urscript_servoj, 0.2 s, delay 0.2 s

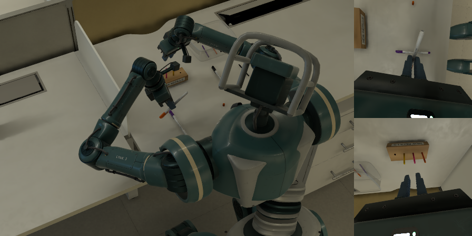R joints 76 10 -60 72 -129 92 -140, 618 -30 128, 40 8 -91, -19 98 1, 16. L joints 63 32 -52 108 88 -98 148, 414 63 112, -9 -40 -91, -98 18 1, 8. Torso joints 247. Base. Camera -682 635 1466, 58 -31 -76, -47 -88 0
servoj([1.3342, 0.1748, -1.0512, 1.2479, -2.2443, 1.6038, -2.4511]) # right
rq_move(218) # right
servoj([1.0938, 0.5577, -0.9032, 1.8826, 1.5329, -1.7063, 2.5856]) # left
rq_move(237) # left
set_torso([0.247])
set_base([0.000, 0.000, 0.0000])

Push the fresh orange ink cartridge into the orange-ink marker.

servoj([1.3221, 0.0817, -1.0782, 1.1798, -2.2564, 1.5798, -2.4456]) # right
servoj([1.0937, 0.5584, -0.9024, 1.8833, 1.5337, -1.7061, 2.5856]) # left
rq_move(255) # left
set_base([0.000, 0.000, 0.0001])
